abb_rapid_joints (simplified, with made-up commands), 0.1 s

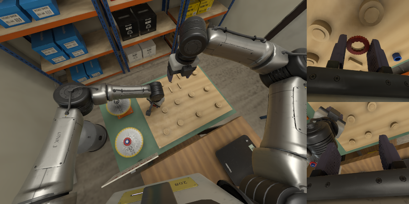R joints 89 43 -78 115 94 -101 71, 460 -171 312, 0 0 -100, 3 -100 0, 69. L joints 79 5 -108 91 78 -72 45, 441 -69 60, 0 0 -100, 71 71 0, 39. Torso joints 393. Base. Camera 214 -11 688, 35 -7 -93, -19 -98 0
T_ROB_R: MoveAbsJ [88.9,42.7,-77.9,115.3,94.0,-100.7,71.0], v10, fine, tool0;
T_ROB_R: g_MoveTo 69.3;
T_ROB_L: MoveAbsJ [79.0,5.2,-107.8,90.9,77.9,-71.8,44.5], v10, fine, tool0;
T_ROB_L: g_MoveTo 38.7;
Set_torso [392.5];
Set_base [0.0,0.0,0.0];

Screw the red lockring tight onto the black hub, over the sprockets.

T_ROB_L: MoveAbsJ [82.7,10.0,-106.8,96.9,80.2,-73.2,44.6], v300, fine, tool0;
T_ROB_L: g_MoveTo 28.9;
